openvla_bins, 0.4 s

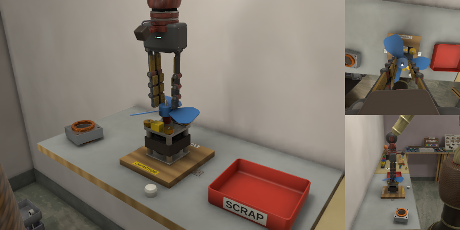R -15 -40 750, 1 93 37, 85 19 -49, 35. Camera 422, -1 -92 -38

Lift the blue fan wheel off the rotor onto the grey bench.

128 109 120 128 128 128 3
